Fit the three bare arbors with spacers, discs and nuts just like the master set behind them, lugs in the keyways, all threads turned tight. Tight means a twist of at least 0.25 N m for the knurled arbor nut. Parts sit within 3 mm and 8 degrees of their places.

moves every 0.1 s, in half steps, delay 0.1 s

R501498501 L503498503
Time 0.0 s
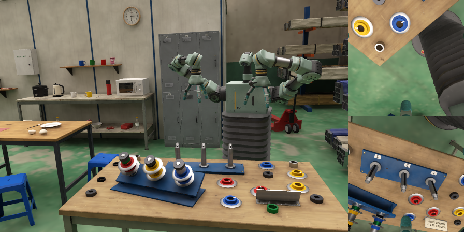C512 R533569671500600500592500461142t500418647i571541647m429541647e504516735 L617570619500600500408500539142t500582647i571459647m429459647e685529622

R503492503 L503492503
R503480503e500482494 L501480501e497484500
R503460503e501464496 L501460501e497464500
R501442501e503446494 L501442501e497448500
R503432503e504440496 L503434503e496440501
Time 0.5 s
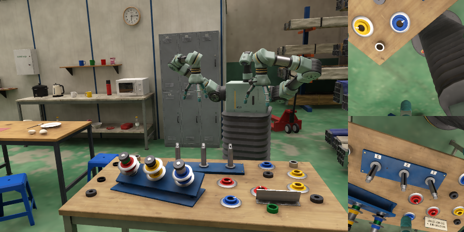C512 R533566671500600500592500461142t500418647i571541647m429541647e504513735 L617568619500600500408500539142t500582647i571459647m429459647e685526622

R503434503e503440494 L503436503e497442500
R503438503e503442494 L503440503e497444500
R503444500e500446494 L501444501e497448497
R503450500e498448493 L501450501e497450497
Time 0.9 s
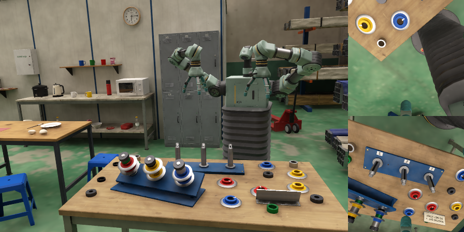C512 R533556671500600500592500461142t500418647i571541647m429541647e505504736 L617557620500600500408500539142t500582647i571459647m429459647e685516622

R501460501e494456492 L501460501e498460493
hold
hold
hold
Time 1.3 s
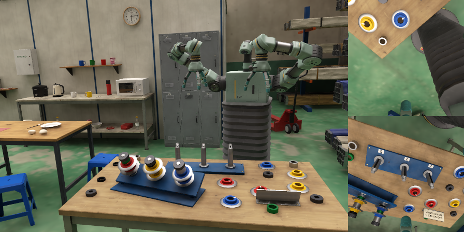C512 R533549671500600500592500461142t500418647i571541647m429541647e504496735 L617550619500600500408500539142t500582647i571459647m429459647e685509622

hold
hold
hold
L514520503t500498500i498501500m502501500
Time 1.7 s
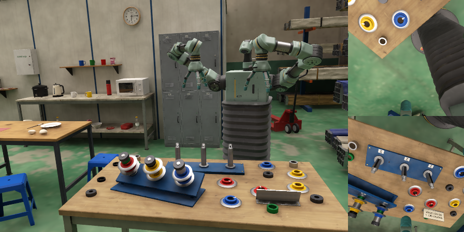C512 R533549671500600500592500461142t500418647i571541647m429541647e504496735 L617550619500600500408500539142t500582647i571459647m429459647e685509622

L527546501t500490500i491505500m509505500
L544580498t500488500i490506500m510506500
L555600495t500489500i490506500m510506500
L562612496t500492500i491505500m509505500
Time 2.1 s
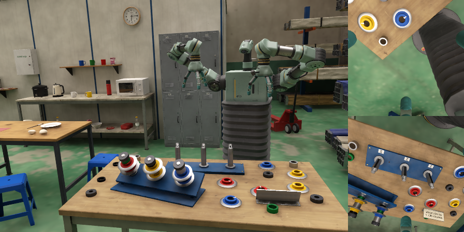C512 R533549671500600500592500461142t500418647i571541647m429541647e504496735 L621559619500600500408500539127t500572647i562464647m438464647e689513620

L562616496t500494500i490506500m510506500
L564618497t500495500i490506500m510506500
L562620499t500495500i490506500m510505500
L562620499t500494500i490506500m510506500
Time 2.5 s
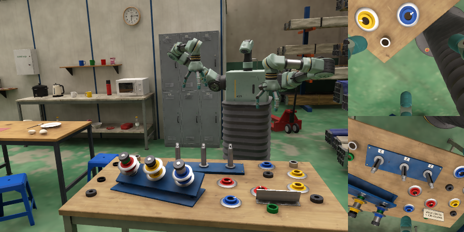C512 R533549671500600500592500461142t500418647i571541647m429541647e504496735 L631578618500600500408500539105t500564647i551471647m449471647e699526617

L561620497t500492500i490506500m510506500
L562618496t500491500i490506500m510506500
L562618496t500491500i496502500m504503500
L562618496t500491500i496502500m504502500
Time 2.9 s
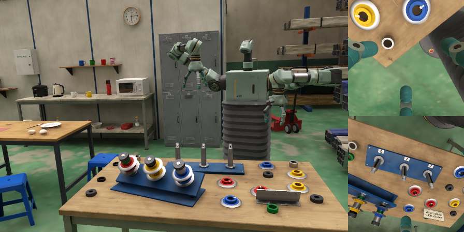C512 R533549671500600500592500461142t500418647i571541647m429541647e504496735 L641599617500600500408500539081t500554647i540477647m460477647e710539618

L561618497t500492500i497502500m504502500
L561618497t500498500i499501500m501501500
L561618497t500493499i488507498m512507498
L562620499t500497500i498501500m501501500
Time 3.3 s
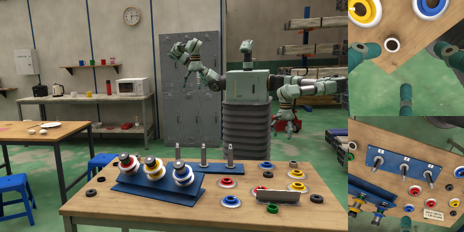C512 R534549671500600500592500461142t500418647i571541647m429541647e504496735 L651619616500600500408500539072t500547647i537479647m463479647e720551621

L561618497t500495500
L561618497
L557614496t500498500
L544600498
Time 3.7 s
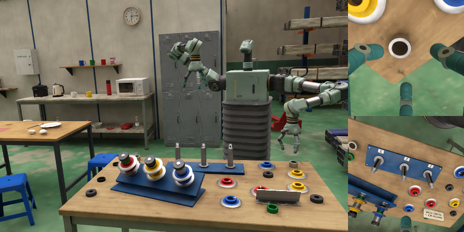C512 R534549671500600500592500461142t500418647i571541647m429541647e504496735 L661639615500600500408500539065t500542647i535480647m465480647e727560626

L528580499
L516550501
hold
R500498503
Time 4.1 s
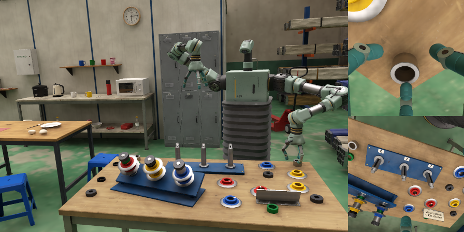C512 R534549671500600500592500461142t500418647i571541647m429541647e504496735 L666652615500600500408500539065t500541647i535480647m465480647e730567629

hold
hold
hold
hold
